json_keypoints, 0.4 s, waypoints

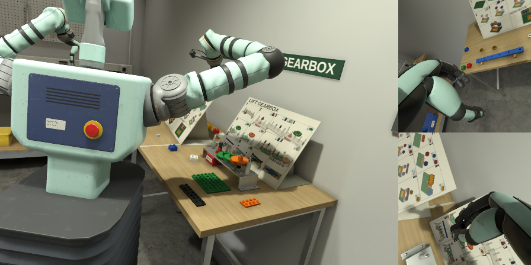R 462 -341 312, 0 0 -100, 88 -48 0, 8, tips 12 27 105, 20 49 105, 5 48 105. L 488 260 322, 1 0 -100, -94 33 -1, 46, tips 13 -10 105, 20 -68 105, 6 -69 105. Base. Camera -684 -334 466, 95 2 -30, 7 -99 13
{"right": {"points": [462.4, -341.2, 432.3, 449.8, -334.1, 312.3, 474.7, -347.9, 312.3], "thumb": [12.2, 27.5, 104.8], "index": [19.8, 48.7, 105.2], "middle": [5.3, 48.3, 105.5]}, "left": {"points": [486.9, 260.5, 442.0, 456.4, 270.9, 321.8, 518.9, 248.8, 322.3], "thumb": [12.7, -9.6, 104.5], "index": [20.0, -68.1, 105.2], "middle": [5.6, -68.9, 104.9]}, "base": [0.0, 0.0, 0.000]}

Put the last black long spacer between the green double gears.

{"right": {"points": [462.8, -340.9, 432.2, 453.8, -335.8, 312.2, 471.3, -345.5, 312.2], "thumb": [12.9, 41.5, 100.6], "index": [18.5, 42.5, 102.9], "middle": [4.9, 41.2, 102.3]}, "left": {"points": [487.2, 260.8, 441.7, 456.6, 271.3, 321.5, 519.1, 249.2, 322.0], "thumb": [12.8, -9.4, 104.0], "index": [19.9, -68.1, 105.1], "middle": [5.6, -69.1, 104.5]}, "base": [2.3, 9.8, -0.241]}
